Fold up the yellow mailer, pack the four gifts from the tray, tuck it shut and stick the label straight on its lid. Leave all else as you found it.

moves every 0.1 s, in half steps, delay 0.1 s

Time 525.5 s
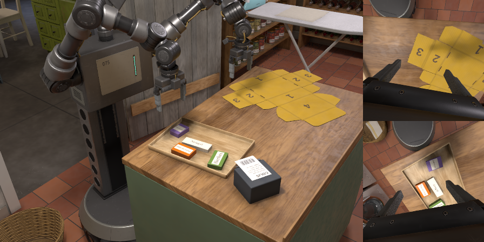C533 R477685565500600500577500564110e413589566 L557695649500600500577500564110e534609704

hold
R500494500 L500494500
R500480500e500482500 L500480500e500482500
R500462500e500464500 L500462500e500464500
R499452498e500452500 L499452498e500452500
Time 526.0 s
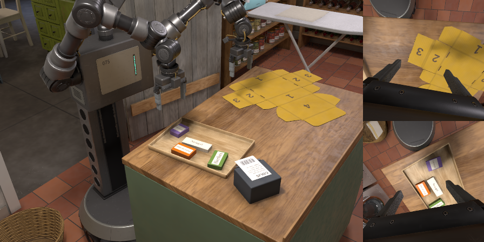C533 R477681565500600500577500564110e413586566 L557691648500600500577500564110e533606704

R497454500e500454500 L497454500e500454500
R498466501e502460499 L498464501e503462500
R500482500 L500482500
hold
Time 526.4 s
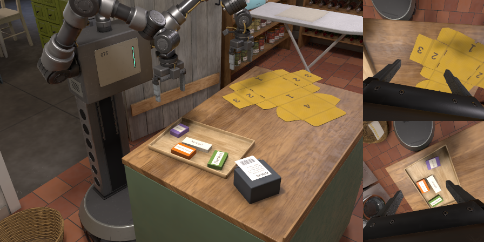C533 R477674565500600500577500564110e413578566 L557683649500600500577500564110e534598704

hold
hold
hold
hold
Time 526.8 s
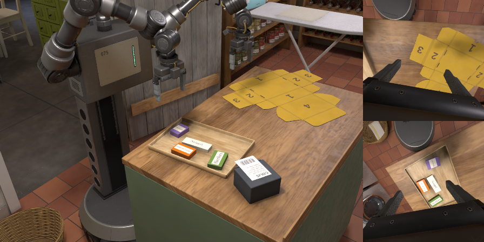C533 R477674565500600500577500564110e413578566 L557683648500600500577500564110e534598704

B500500499
B500500494
B500500487
B500500479
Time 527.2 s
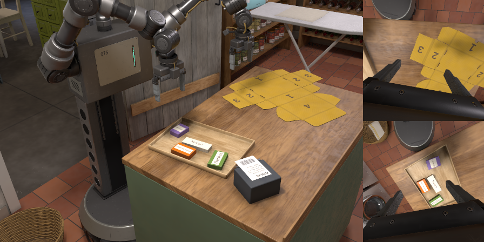C533 R476674564500600500578500563110e411578566 L557684646500600500578500563110e535598702

L497498497 B500500471
B500500463
B500500458
R499500498 L500500497 B500500452
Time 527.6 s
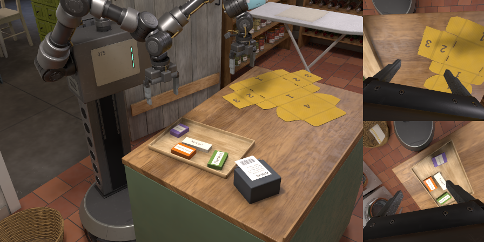C533 R467674557500600500583500555110e403578565 L556683630500600500584500555110e539598688

B500500445
B500500438
R496500498 B500500434
B500500430
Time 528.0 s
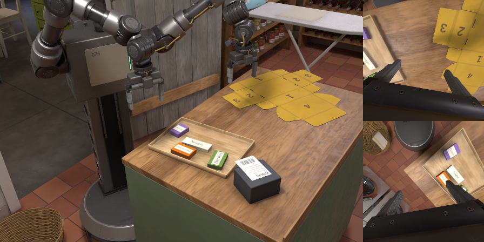C533 R450674546500600500592500540110e388578565 L550684603500600500592500539110e544598663

L497498500 B500500425
B500500422
B500500419
B500500416
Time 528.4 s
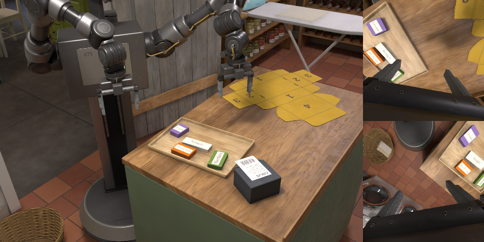C533 R425674538500600500598500518110e370578570 L536683570500600500598500518110e543598630

B500500414
B500500412
B500500412
B500500413
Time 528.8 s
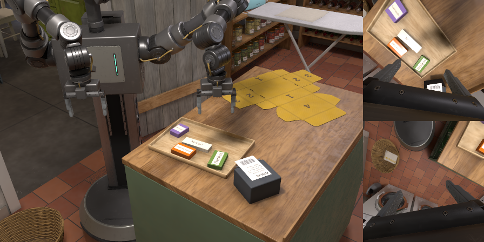C533 R396674535500600500600500493110e351578580 L512683538500600500600500493110e534598595

B500500414
L500500500 B500500414
B500500418
B500500422
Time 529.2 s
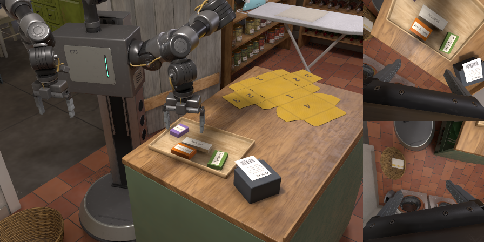C533 R368674539500600500595500468110e335578594 L481683514500600500595500468110e517598563

B500500425
B500500429
B500500433
B500500439
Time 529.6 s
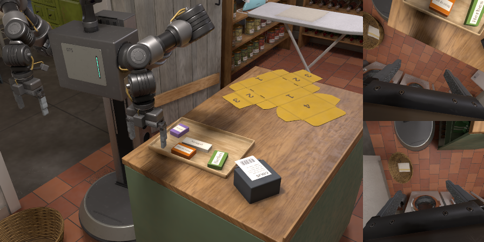C533 R346674548500600500586500449110e325578609 L451683500500600500586500449110e496598540

L501498502 B500500445
B500500450
B500500456
L501500502 B500500464
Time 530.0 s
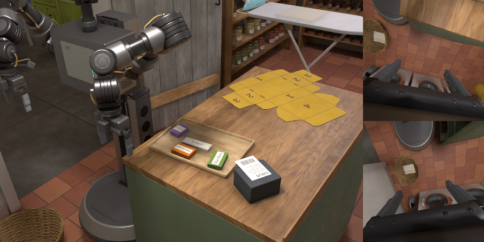C533 R331674558500600500577500437110e320578621 L428683494500600500577500437110e479598527

B500500471
R502500499 L503500500 B500500478
B500500485
R503500497 L503500500 B500500493
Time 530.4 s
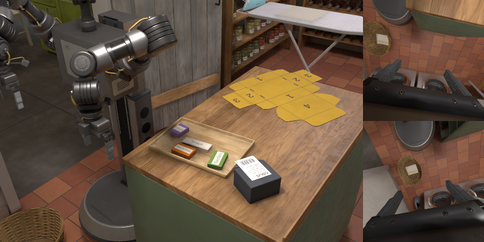C533 R325674562500600500573500432110e319578626 L417683493500600500573500431110e470598522

B497500498
B490500500
R503498503 B481500500
B472500501
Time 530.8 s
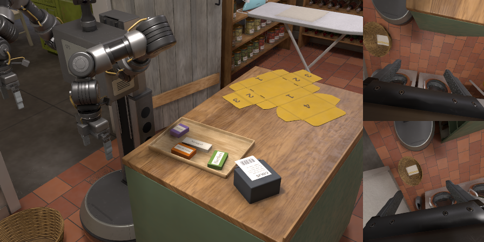C533 R327674565500600500573500431110e321578629 L419684495500600500572500431110e473598525

B463500501
B454500501
B448500500
B443500501
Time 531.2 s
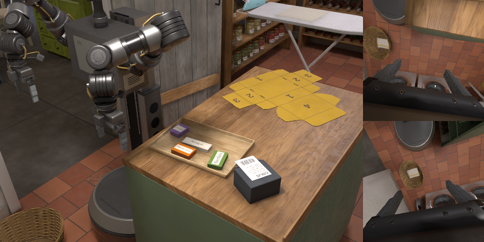C533 R340674578500600500573500431110e334578642 L432683508500600500573500431110e485598538

B436500501
B433500501
B430500500
B428500500
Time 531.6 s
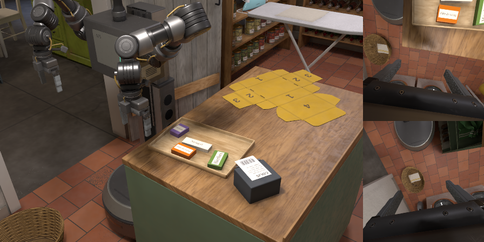C533 R360674598500600500573500432110e353578662 L452683529500600500573500431110e504598558

L500500500 B427500500
B428500501
B431500501
B433500501
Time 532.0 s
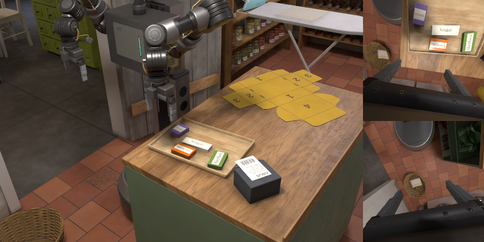C533 R380674620500600500573500432110e374578684 L473683551500600500573500431110e525598581

B439500501
B445500501
B451500500
B459500500
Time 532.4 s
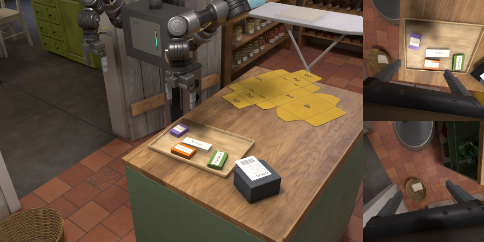C533 R397674638500600500573500432110e390578701 L490683568500600500573500432110e542598598

B466500500
B475500500
B484500500
hold
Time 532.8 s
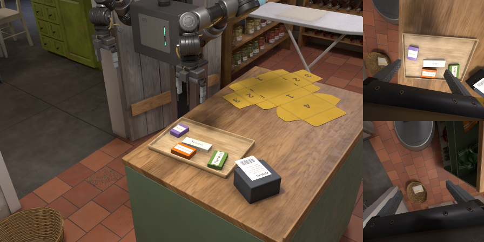C533 R405673646500600500573500432110e398578710 L497683577500600500573500432110e550598606

B499500503
B501500509
B500500517
B500500524
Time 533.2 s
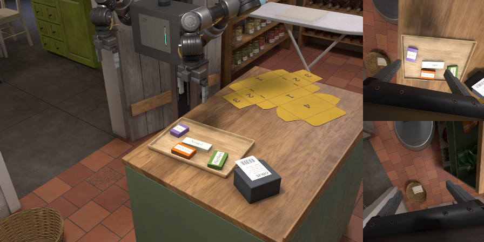C533 R406674644500600500575500433110e398578708 L500684577500600500575500433110e553598608

L505498503 B500500531
B500500537
B500500544
R500500497 L502500499 B500500549
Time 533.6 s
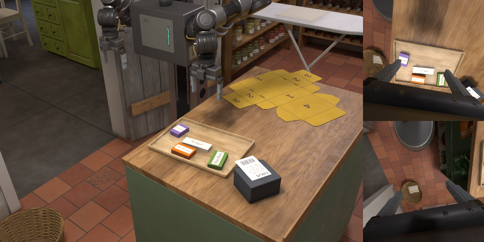C533 R416674637500600500581500442110e401578700 L517683580500600500581500441110e566598617

B500500555
B500500560
B500500566
L501500502 B500500569
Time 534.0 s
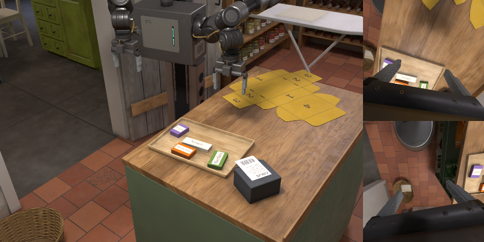C533 R434674627500600500590500457110e408578686 L543683589500600500590500457110e585598634

B500500573
B500500578
B500500582
B500500582
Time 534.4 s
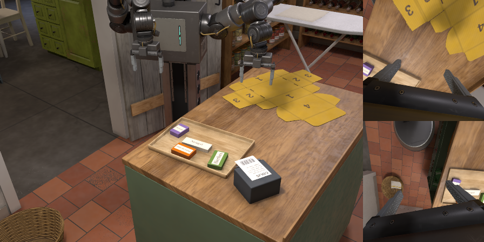C533 R459674620500600500598500478110e420578672 L574683607500600500597500478110e604598660

R501500502 B500500585
B500500586
B500500588
B500500587
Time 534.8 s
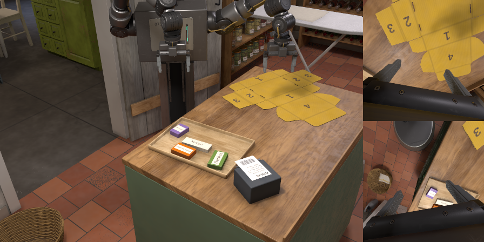C533 R488674619500600500600500503110e438578659 L602683635500600500600500503110e618598694

B500500587
L498498501 B500500588
B500500586
B500500584
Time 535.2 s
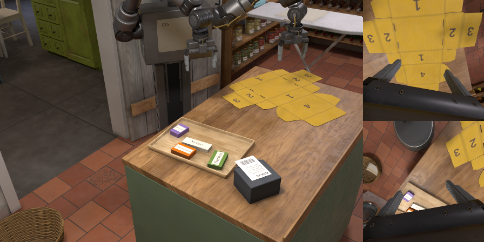C533 R516674625500600500596500528110e458578651 L623683669500600500596500528110e624598730

B500500580
B500500578
B500500575
B500500570
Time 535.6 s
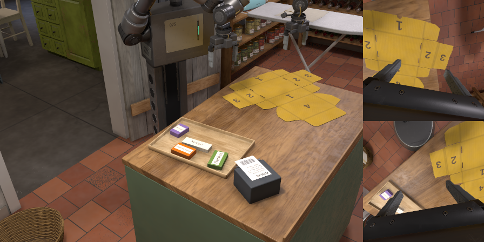C533 R540674636500600500587500549110e477578649 L634683704500600500587500549110e621598763

B500500566
L499500498 B500500562
B500500556
B500500550
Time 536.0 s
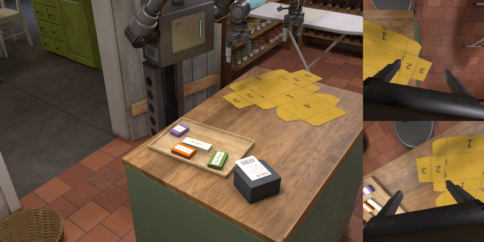C533 R556674649500600500577500564110e492578650 L636683733500600500577500564110e613599789

R497500497 L499498498 B500500544
B500500538
B500500531
L499500496 B500500524
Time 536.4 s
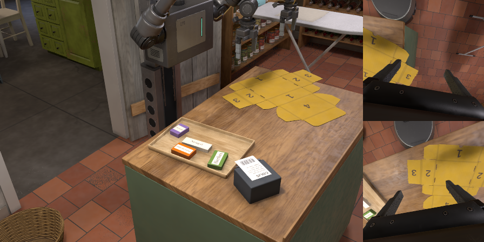C533 R565674658500600500569500573110e501578652 L635683751500600500569500573110e605598804

B500500518
R497500497 B500500511
hold
hold
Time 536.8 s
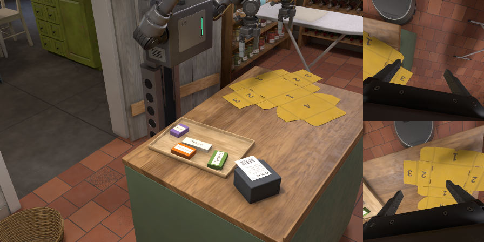C533 R568674661500600500566500575110e504578652 L634683756500600500566500575110e603598808

R499500498500506500500 L499500498500506500500 B500500500
R500500500500538500500 L500500500500538500500
R500500500500574500500e506512472 L500500500500574500500
R500500500500592500500e510520461 L500498500500592500500
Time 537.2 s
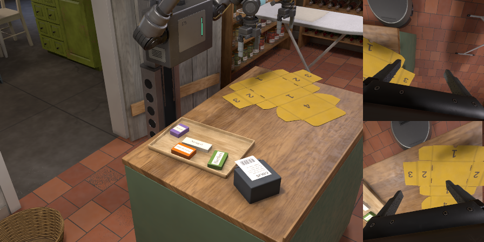C533 R568674661500600500583500556110e505579650 L634684756500600500583500556110e602598808

R499500498500596500500 L499498498500596500500
R499500498500598500500 L499500498500598500500
R498500501500598500500 L500500500500598500500
R500500503500598500500 L500500503500598500500
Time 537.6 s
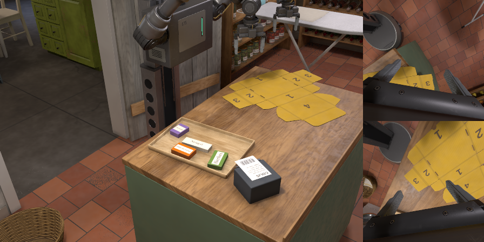C533 R568674661500600500600500491110e506583644 L634683756500600500600500491110e601596807

R501500502500598500500 L500500500499598498500
R500500500500598500500 L499500498499598498500
R499500498500596500500 L500500500500596500500
R499500498500596500500 L500498500502598499500
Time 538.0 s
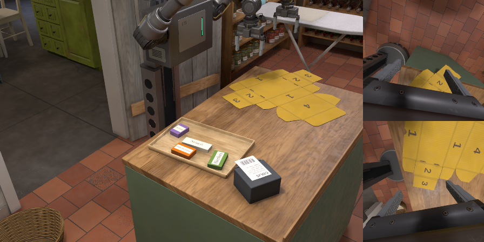C533 R568674661500600500571500430110e508586639 L634684756500600499571500430110e600594806

R497500497499594498500 L500498500502592499500
R488502482499572493500 L499500498500560500500
R475506463499550486500e465500448 L498500501
R467508450497536484500
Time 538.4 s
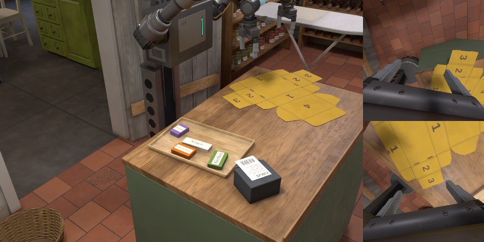C533 R566674658505600499527498404110e506588632 L635684756500600500535500406110e599592805

R464506447496532483500
R467504447496532483500
R470504450498532481500 L500500500
R468506448498534481500
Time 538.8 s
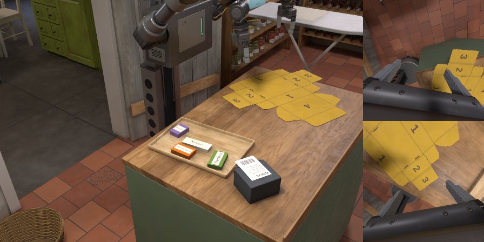C533 R559676647517598494503494400110e496588621 L634683756500600500535500406110e599592805

R467506447496534483500
R467506447496532483500
R465506448496532483500e453498471
R467506450496532483500
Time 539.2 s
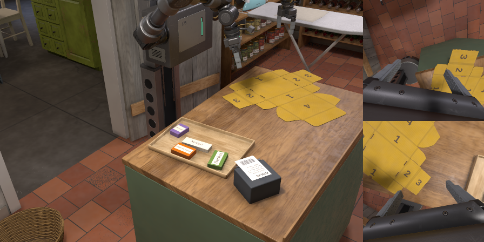C533 R552677636527595487479493402110e486589612 L634683756500600500535500406110e599592805

R467504447496534483500
R467504447496534483500
R467504447496534483500
R464504447496532483500
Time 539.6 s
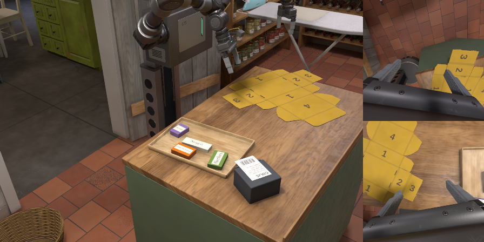C533 R546678626535591477456495411110e477590607 L634683756500600500535500406110e599592805

R464504447496532483500
R464506447496532483500e467502485
R468506451496530483500
R479502468497520490500
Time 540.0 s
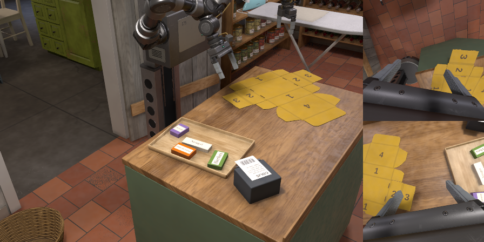C533 R539679615540586467437500423110e470591604 L634683756500600500535500406110e599592805

R493500488
hold
R501500502500500500500
hold
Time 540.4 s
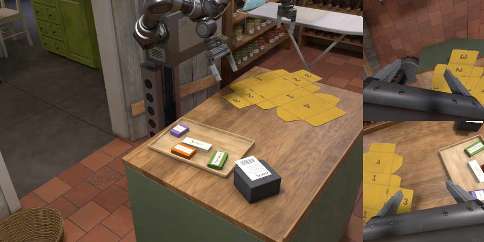C533 R538679613540585465434500425110e470591603 L634684756500600500535500406110e599592805

hold
L498498501
L501498504499500498500
L500496510496498498500
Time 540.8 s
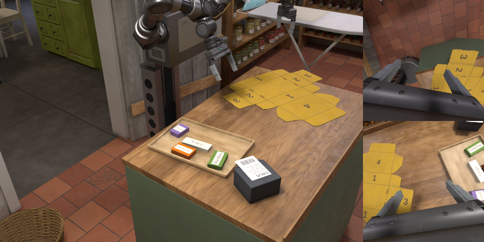C533 R538679613540585465434500425110e470591603 L634683756500600499535499406110e599592805

L501496514494496499500
L502494519494496499500
L501494520493496498500
L501494523492494496500
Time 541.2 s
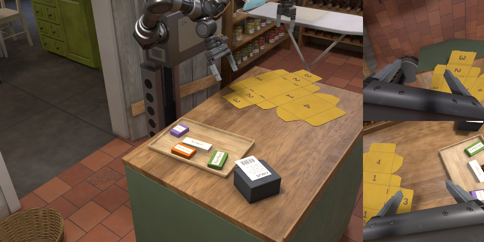C533 R538679614540585465434500425110e470591603 L635682760501600495538495407110e597594811

L499496524490494498500
L500496526489494499500e481516544
L497498525489494499500e478520546
L496500524487494500500e479526550
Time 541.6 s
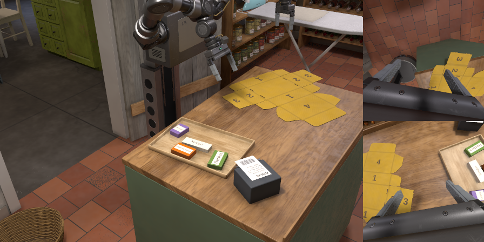C533 R538679614540585465434500425110e470591603 L635681765503599488542488410110e593598821

L494504521484496500500e480536555
L492506519484496500500
L491510515482496500500
L491512508482498500500
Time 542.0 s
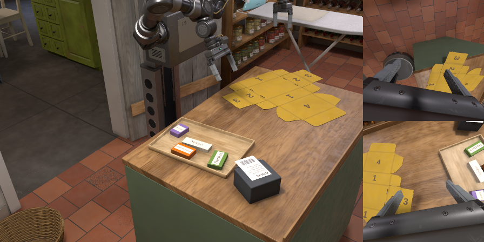C533 R538679614540585465434500425110e470591603 L633683769504597476544477413110e590606832

L489516499480500501500
L488518492480502501500e494564541
L486518483478504502500e499572537
L487518475480508501500e507576531
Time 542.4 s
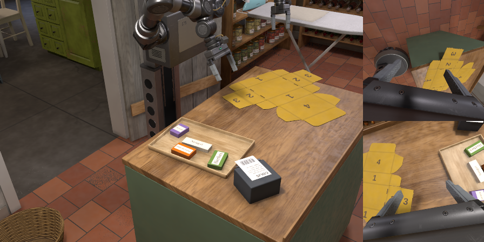C533 R538679613540585465434500425110e470591603 L631686767503593462544465417110e588620841

L485516463479510499500e511574522
L485514453479512499500e517574512
L481510446479516499500e521570504
L481506438480518498500e527568496
